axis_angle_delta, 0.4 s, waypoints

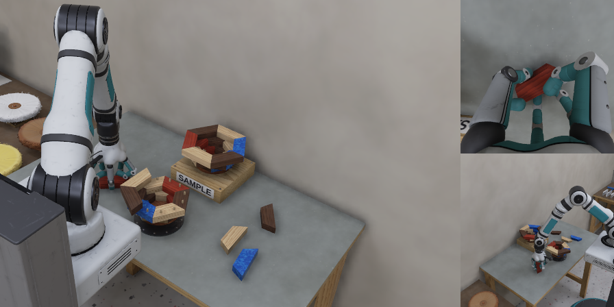R 477 278 20, 0 0 -100, 75 66 0, 43, tips 0 -27 150, 26 -8 108, 18 25 149, -18 25 149, -25 -9 108. Base. Camera -457 -633 1048, 72 38 -58, 52 -85 8

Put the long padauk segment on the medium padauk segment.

position: 0.0 0.0 0.8; gripper: 2.8; thumb: 0.0 0.4 0.0; index: 0.0 0.0 0.0; middle: -0.1 -0.2 0.0; ring: 0.1 -0.3 0.0; little: 0.0 0.0 0.0
base: 0.0 0.0 0.0
